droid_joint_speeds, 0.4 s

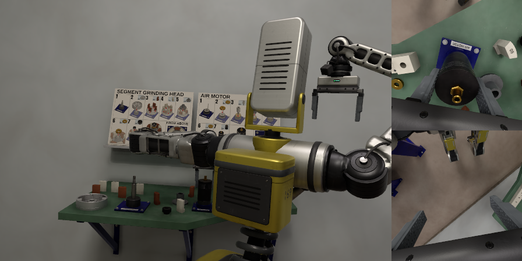R joints 140 33 -79 99 -37 115 -96, 255 -115 424, 0 0 -100, 0 100 0, 110. L joints 111 94 -106 127 -88 95 -113, 301 380 103, 0 0 -100, -55 83 0, 59. Torso joints 391. Base. Camera -714 -283 418, 81 58 -7, 58 -81 5

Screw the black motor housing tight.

[0.00, 0.00, 0.00, 0.00, 0.00, 0.00, 0.00, 0.00, -0.05, 0.01, 0.05, 0.01, 0.00, 0.00, -1.05, 0.56, 0.000, 0.000, 0.000, 0.000]
